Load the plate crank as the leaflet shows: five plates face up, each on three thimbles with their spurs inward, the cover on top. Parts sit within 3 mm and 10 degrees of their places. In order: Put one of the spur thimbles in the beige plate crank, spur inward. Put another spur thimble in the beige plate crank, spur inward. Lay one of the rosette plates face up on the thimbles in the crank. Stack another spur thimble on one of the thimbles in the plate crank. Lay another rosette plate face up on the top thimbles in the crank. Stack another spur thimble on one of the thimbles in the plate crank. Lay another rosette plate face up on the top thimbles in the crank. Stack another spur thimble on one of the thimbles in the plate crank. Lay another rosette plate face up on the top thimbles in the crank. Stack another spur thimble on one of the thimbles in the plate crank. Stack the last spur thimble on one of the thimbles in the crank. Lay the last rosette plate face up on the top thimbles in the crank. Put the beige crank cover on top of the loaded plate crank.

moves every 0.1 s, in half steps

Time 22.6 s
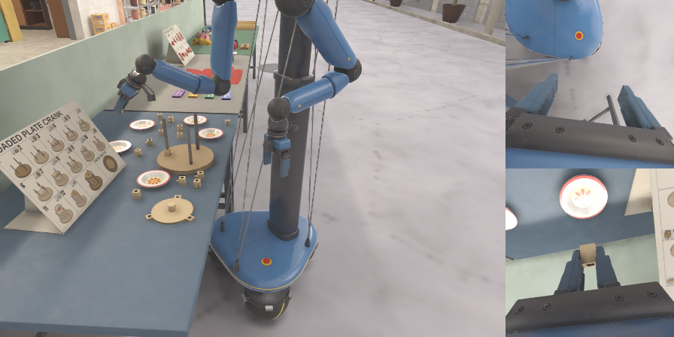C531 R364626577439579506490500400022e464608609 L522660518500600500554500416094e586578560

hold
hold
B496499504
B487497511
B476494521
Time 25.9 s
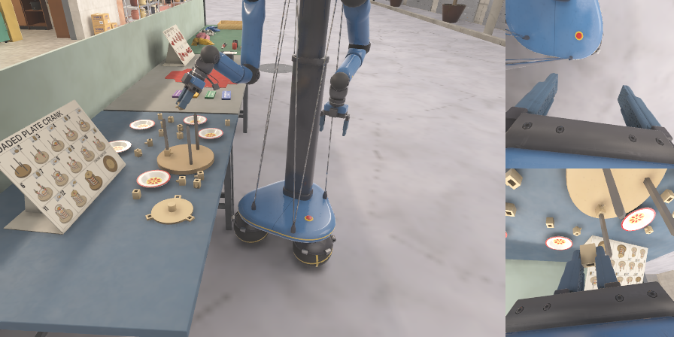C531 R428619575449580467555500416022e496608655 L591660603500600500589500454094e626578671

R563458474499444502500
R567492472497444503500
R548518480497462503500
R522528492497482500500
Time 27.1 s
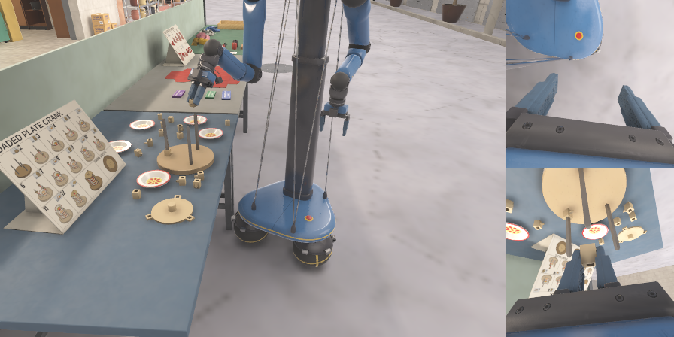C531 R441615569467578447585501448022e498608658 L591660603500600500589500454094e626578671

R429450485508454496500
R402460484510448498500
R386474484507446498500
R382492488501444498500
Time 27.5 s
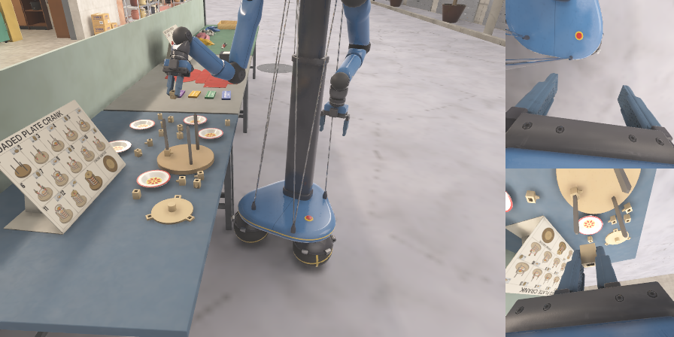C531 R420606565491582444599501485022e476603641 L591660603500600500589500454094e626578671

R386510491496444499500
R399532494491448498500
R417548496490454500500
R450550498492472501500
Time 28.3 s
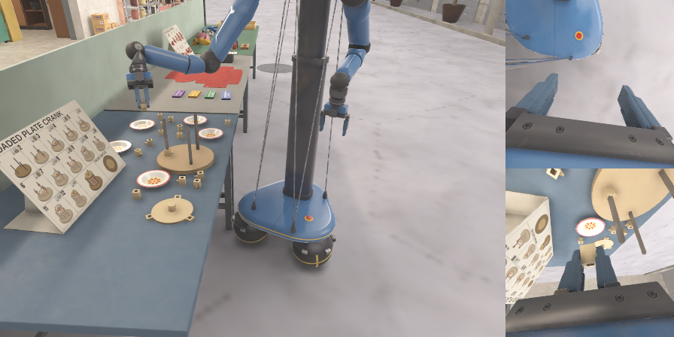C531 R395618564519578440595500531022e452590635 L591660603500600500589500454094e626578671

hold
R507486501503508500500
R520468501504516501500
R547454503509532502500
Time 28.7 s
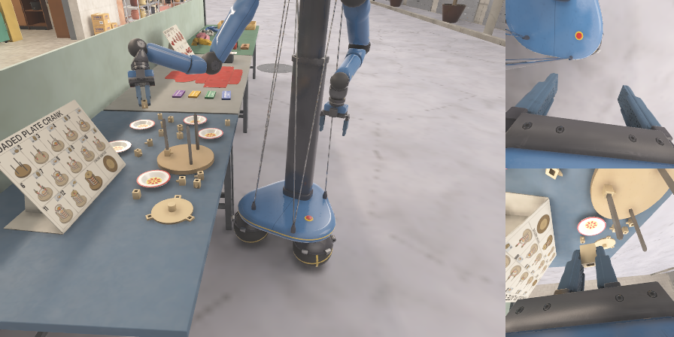C531 R396614564515579440597500525022e455592636 L591659603500600500589500454094e626578671

R573448506509548502500
R597456508506554502500
R613474511503556503500
R619498513499556502500
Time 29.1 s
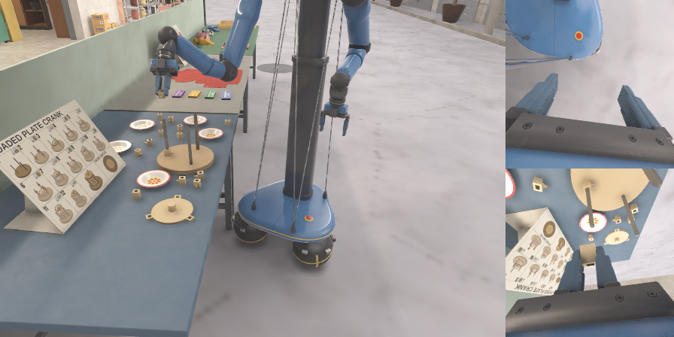C531 R416606566490582443599502486022e474602640 L591660603500600500589500454094e626578671

R617516516494556501500
R604534516493552499500
R587546515492544501500
R554548511492528501500
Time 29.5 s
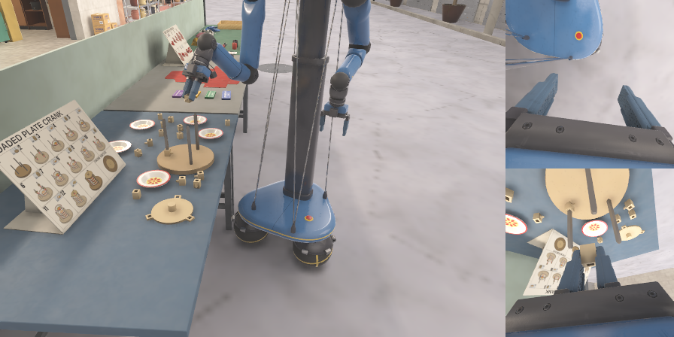C531 R437611569470579447588501452022e496608656 L591660603500600500589500454094e626578671

R526540506496512499500
R509524502
R500510500500500500500
hold
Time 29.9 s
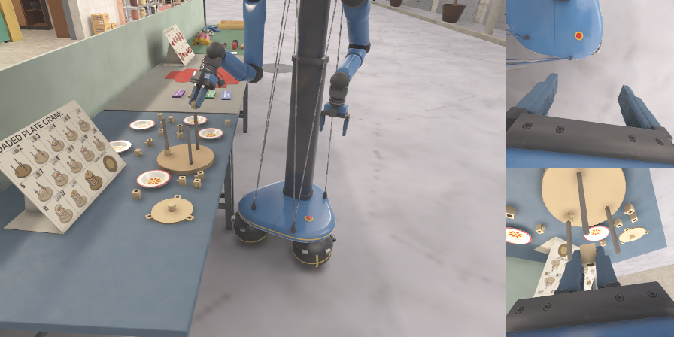C531 R442618570465578448583500444022e500608661 L591659603500600500589500454094e626578671

hold
hold
hold
R495484496501510498500
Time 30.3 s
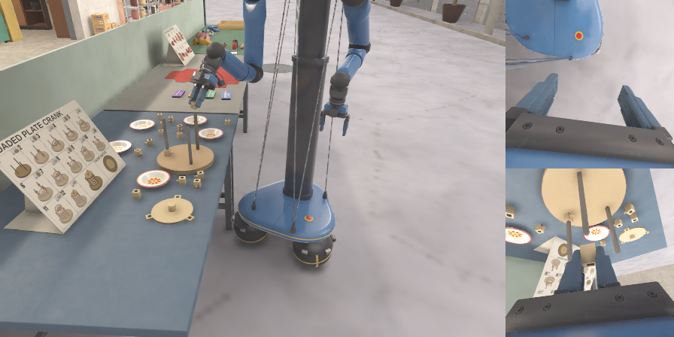C531 R442618570465578448583500445022e500608661 L591660603500600500589500454094e626578671

R489468488504522495500
R476458475505538491500
R463456464506554489500
R448460447508566491500
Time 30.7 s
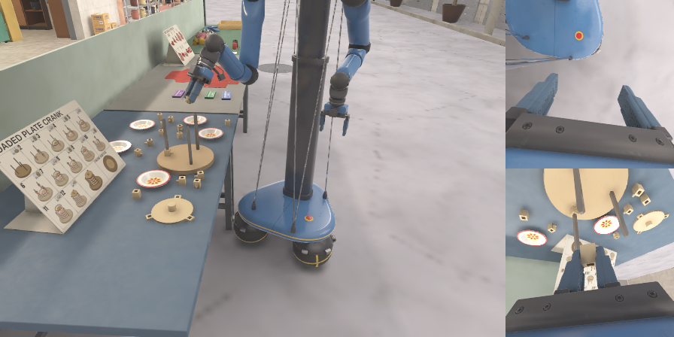C531 R438611566458581458569498428022e493607646 L591659603500600500589500454094e626578671

R440470432508574494500
R436490426504576501500
R438510430502574507500
R445532441500568513500
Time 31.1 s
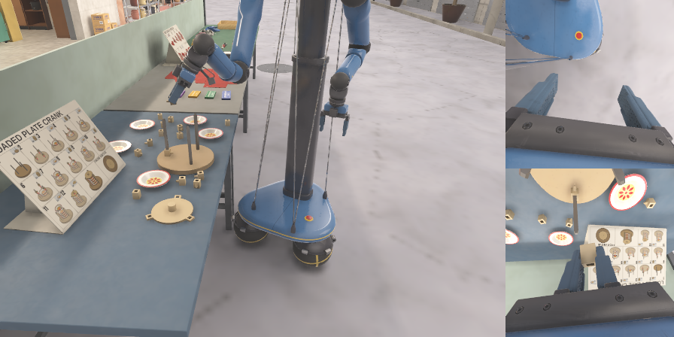C531 R425607551445583489520501402022e483596619 L591660603500600500589500454094e626578671

R456546453498558514500
R472548471498536512500
R487542487499516507500
R497526497
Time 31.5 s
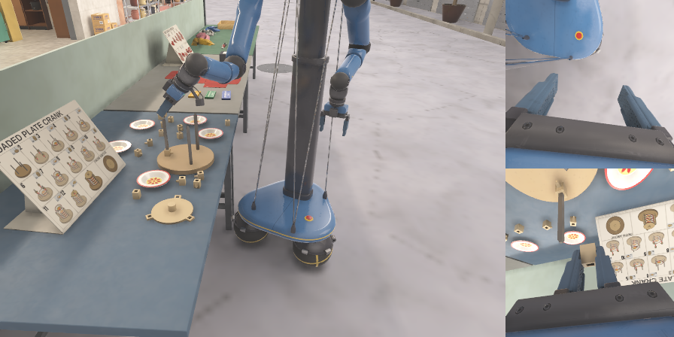C531 R417617542438578512482501402022e480589609 L591660603500600500589500454094e626578671

hold
R500502503498500499500
hold
R500500500
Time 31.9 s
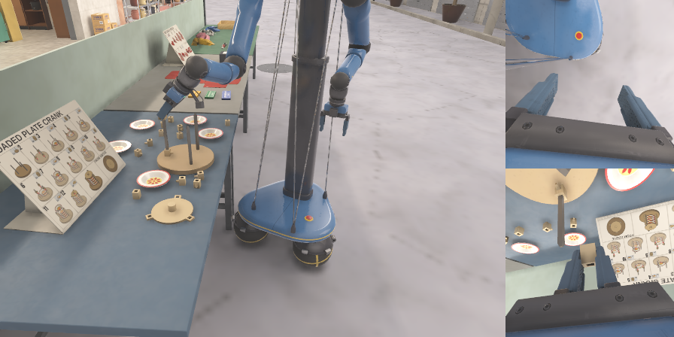C531 R417618543438578511482500402022e480590609 L591660603500600500589500454094e626578671

B502501499
B504504497
B508507495
B511510493
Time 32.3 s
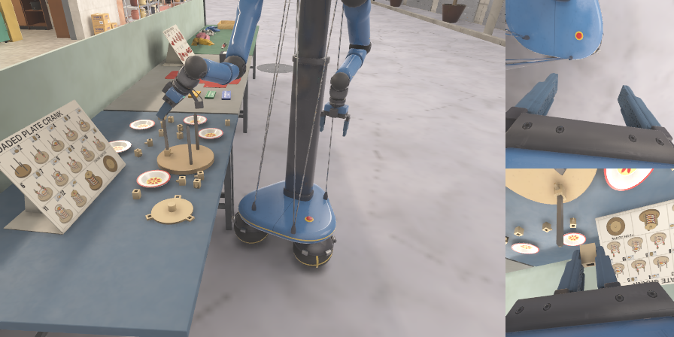C531 R416618542438578512482500402022e481590607 L591659601500600500588500453094e627578668

B515513492
B518515490
B521517488
B523520486
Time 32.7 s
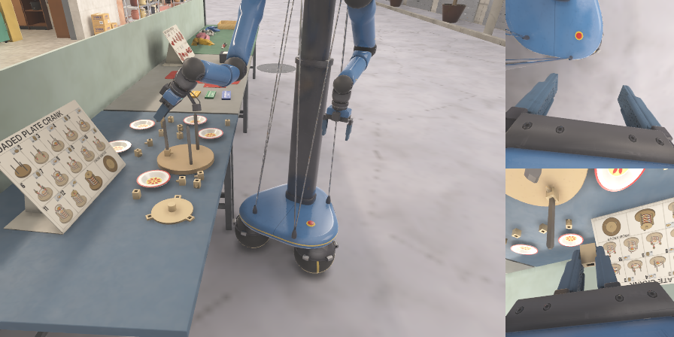C531 R415618536439578514479500402022e481590600 L592660590500600500587500450094e629578656

B526522484
B529524482
B531526481
B534529480
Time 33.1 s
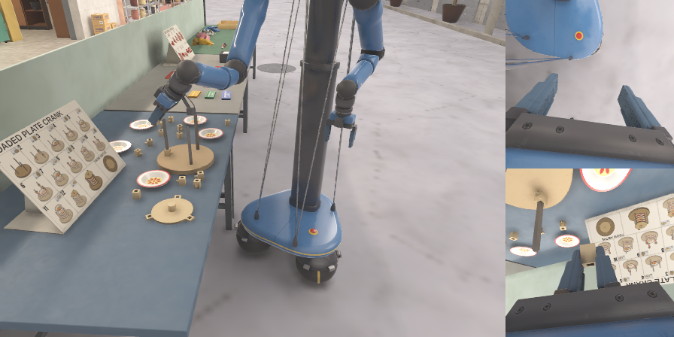C531 R412618528440578517473500404022e482590588 L592659572500600500584500446094e633578636

B536530479
B538532478
B539533477
B541534475
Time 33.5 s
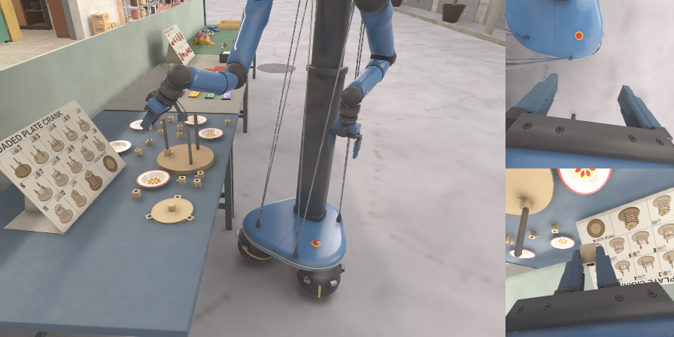C531 R409618517441578521467500406022e482590572 L591659549500600500580500440094e636578610

B542535475
B544536475
B544536474
B545537473
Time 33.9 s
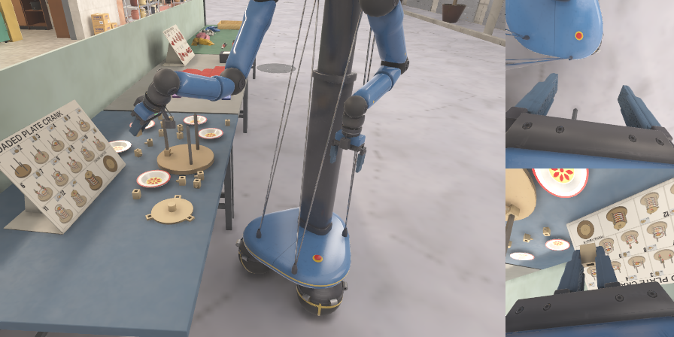C531 R403618505443578526460500408022e481590554 L587660522500600500575500434094e637578580

B545537473
B545537474
B544537474
B543536474
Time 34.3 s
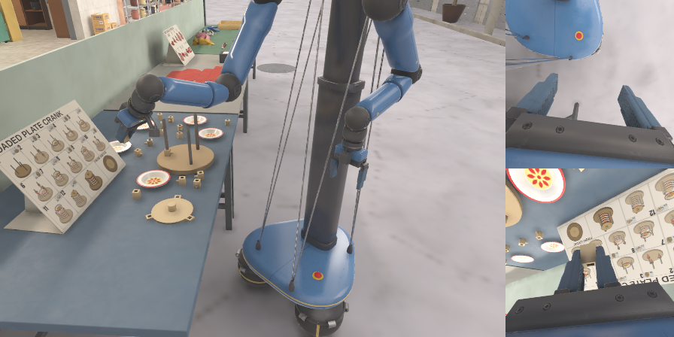C531 R397618494445578530453500412022e478590535 L582660498500600500570500429094e636578548

B542535475
B542535475
B541534476
B539532477
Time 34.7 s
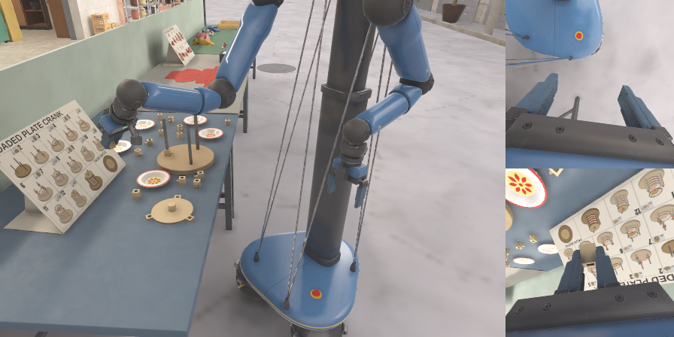C531 R389618482447578534446500416022e474590518 L573660470500600500564500423094e632578519

B537531478
B535530479
B533528480
B531526482
